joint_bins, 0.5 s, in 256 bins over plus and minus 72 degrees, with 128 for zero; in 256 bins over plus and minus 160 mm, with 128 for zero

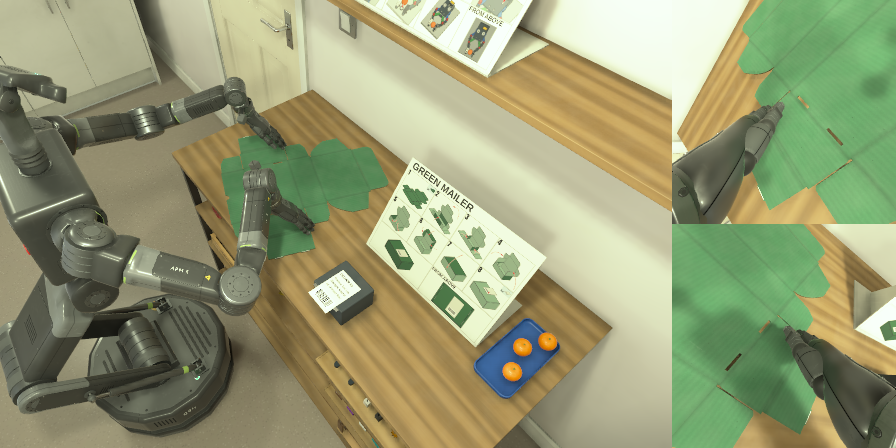R joints 66 44 -63 102 57 -94 66, 487 -208 846, -35 9 -93, 90 -25 -36, 30, tips 55 104 74, 26 143 97, 4 155 100, -17 145 98, -39 120 89. L joints 68 15 -43 59 45 -90 1, 617 151 847, -32 16 -93, -85 39 36, 29, tips 55 -104 74, 27 -143 97, 4 -154 101, -17 -145 97, -39 -121 88. Torso joints 251. Base. Camera 111 -1013 1932, 38 51 -78, 80 -60 0

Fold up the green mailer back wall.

127 133 126 139 131 130 124 71 128 128 128 128 128 128 128 127 129 128 128 128 128 128 128 110 144 133 172 128 113 154 72 128 128 128 128 128 128 128 129 129 128 128 128 128 128 128 128 128 128 128
